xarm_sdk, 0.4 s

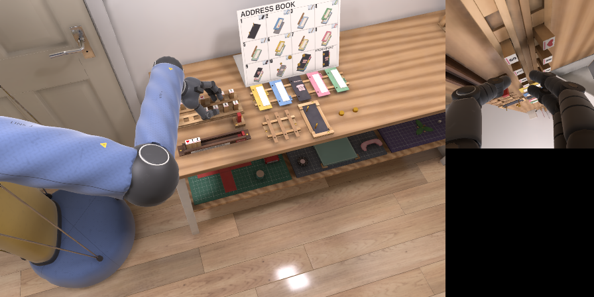R 795 83 77, 64 9 -76, 26 91 32, 32, tips 0 -28 177, 15 26 178, -15 26 178. Base. Camera 667 -684 1067, 10 50 -86, 98 -22 -2
arm.set_servo_cartesian([794.6, 82.6, 77.2, 157.2, 34.0, 150.9])
arm.set_gripper_position(176)
arm.move_thumb(0.0, -27.9, 176.5)
arm.move_index(15.2, 26.4, 178.4)
arm.move_middle(-15.2, 26.1, 178.0)
base.move(0.0, 0.0, 0.0)

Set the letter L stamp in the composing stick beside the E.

arm.set_servo_cartesian([792.9, 84.1, 56.8, 157.2, 34.4, 150.8])
arm.set_gripper_position(110)
arm.move_thumb(0.0, -20.7, 176.5)
arm.move_index(15.2, 19.1, 178.5)
arm.move_middle(-15.2, 19.7, 178.0)
